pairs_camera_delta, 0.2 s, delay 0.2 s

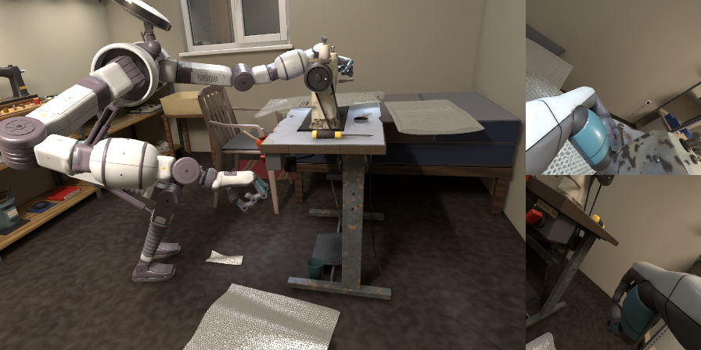R -16 98 1092, 49 79 37, 87 -48 -14, 0, tips 24 44 133, 27 73 136, 8 54 93. L 390 -495 1656, -17 70 -70, -98 -16 8, 0, tips 30 -54 100, 26 -59 153, 8 -54 93. Base. Camera 1132, -8 -92 -39

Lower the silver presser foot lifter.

R: position x=+0 y=+0 z=+0 rotation rx=+0.1 ry=+0.0 rz=-0.1 thumb thumb_x=+0 thumb_y=+1 thumb_z=+0 index index_x=+0 index_y=+0 index_z=+0 middle middle_x=+0 middle_y=+0 middle_z=-1 | L: position x=+22 y=+5 z=-19 rotation rx=+0.9 ry=-1.0 rz=-1.0 thumb thumb_x=+0 thumb_y=+0 thumb_z=+0 index index_x=+0 index_y=+0 index_z=+1 middle middle_x=+0 middle_y=+0 middle_z=+0 | base forward=+0 left=+0 turn_left=+0.0
